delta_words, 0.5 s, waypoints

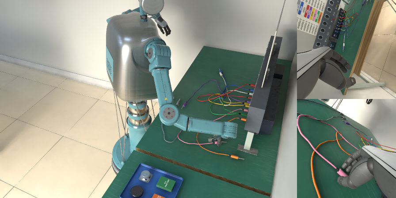R 316 1095 1015, 6 100 5, -6 -4 100, 24, tips 15 27 124, 21 66 125, 4 67 126. L 86 911 1948, 25 94 23, -67 0 74, 24, tips 15 -27 124, 21 -66 125, 4 -66 125. Base. Camera 1114, -3 62 79, 100 4 0

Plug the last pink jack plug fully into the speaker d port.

R down 4 tipaway 0 close 9t500504500i500495500m500494500 L left 1 tipaway 0 open 1t500501500i500500500m500500500 B500500500
